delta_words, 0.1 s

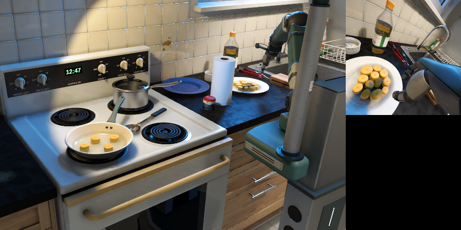R 519 596 1929, -18 98 8, 32 -2 95, 26, tips 15 19 124, 15 76 125, 6 44 74. Base. Camera 725, 2 42 91, 100 -4 0

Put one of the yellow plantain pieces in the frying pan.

R right 9 down 9 away 24 tipaway 2 cw 7 tipleft 5 open 1t500500500i500500499m500500500 B500500500
